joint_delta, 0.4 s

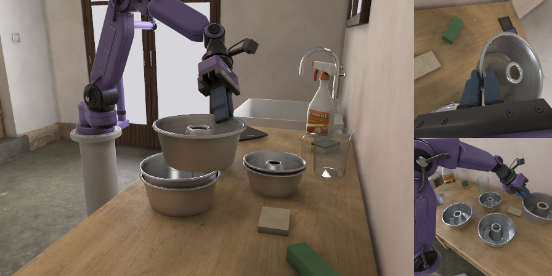R joints 47 -32 20 96 -52 46 -149, 517 -332 252, 27 -65 -71, -33 -75 57, 11. Camera 665 -998 417, -26 92 -29, 96 27 0

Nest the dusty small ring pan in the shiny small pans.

R448458422502554537409497
